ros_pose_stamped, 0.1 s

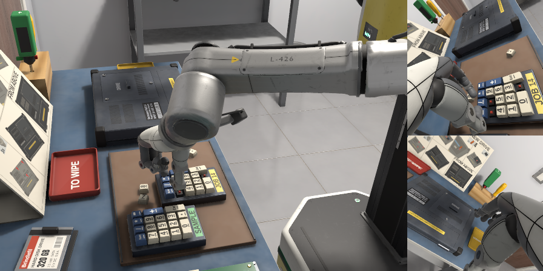R 562 -178 257, 0 0 -100, 100 0 0, 104, tips 9 -10 133, 25 112 135, 7 113 135, -11 113 131. L 728 307 56, -1 0 -100, -39 92 0, 8, tips 17 -34 122, 18 -69 125, 7 -47 80, -11 -44 71. Camera 826 956 569, -21 -82 -54, -97 23 2
right_pose: {position: {x: 0.5620, y: -0.1780, z: 0.2570}, orientation: {x: 0.707, y: 0.707, z: -0.001, w: 0.000}}
right_gripper: {position: 0.1037}
right_thumb: {thumb_x: 0.0088, thumb_y: -0.0099, thumb_z: 0.1331}
right_index: {index_x: 0.0249, index_y: 0.1122, index_z: 0.1349}
right_middle: {middle_x: 0.0065, middle_y: 0.1127, middle_z: 0.1353}
right_ring: {ring_x: -0.0114, ring_y: 0.1131, ring_z: 0.1313}
left_pose: {position: {x: 0.7280, y: 0.3074, z: 0.0557}, orientation: {x: 0.197, y: -0.980, z: 0.000, w: 0.006}}
left_gripper: {position: 0.0078}
left_thumb: {thumb_x: 0.0170, thumb_y: -0.0341, thumb_z: 0.1217}
left_index: {index_x: 0.0180, index_y: -0.0690, index_z: 0.1245}
left_middle: {middle_x: 0.0070, middle_y: -0.0471, middle_z: 0.0804}
left_ring: {ring_x: -0.0106, ring_y: -0.0436, ring_z: 0.0709}

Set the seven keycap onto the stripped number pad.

right_pose: {position: {x: 0.5624, y: -0.1783, z: 0.2570}, orientation: {x: 0.707, y: 0.707, z: -0.001, w: -0.001}}
left_pose: {position: {x: 0.7544, y: 0.3042, z: 0.0555}, orientation: {x: 0.332, y: -0.943, z: -0.001, w: 0.000}}
left_gripper: {position: 0.0076}
left_thumb: {thumb_x: 0.0168, thumb_y: -0.0341, thumb_z: 0.1216}
left_index: {index_x: 0.0179, index_y: -0.0689, index_z: 0.1243}
left_middle: {middle_x: 0.0069, middle_y: -0.0474, middle_z: 0.0798}
left_ring: {ring_x: -0.0106, ring_y: -0.0436, ring_z: 0.0710}
